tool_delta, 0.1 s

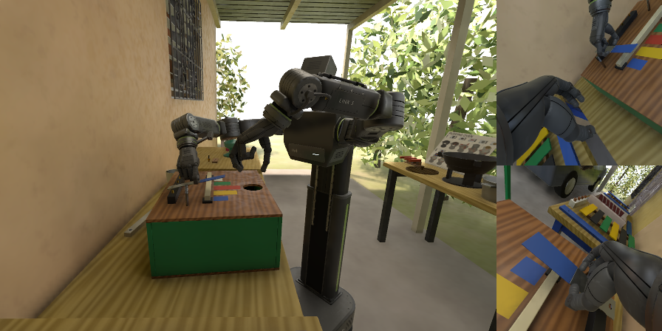R -157 247 718, 16 99 2, 13 0 -99, 15, tips 14 19 91, 14 57 91, 5 37 56, -8 35 50, -18 34 46. L 11 144 542, 0 100 1, 99 0 -15, 41, tips 13 -12 104, 20 -66 105, 6 -65 105, -8 -34 55, -18 -32 50. Base. Camera 1318, 0 25 97, 100 -2 0

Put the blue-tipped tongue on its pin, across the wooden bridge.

R499499502502500500486t500503498i501495498m500500500r500499501l500500500 L500500500500500500501t500500500i500500500m499500501l500500500 B500500500
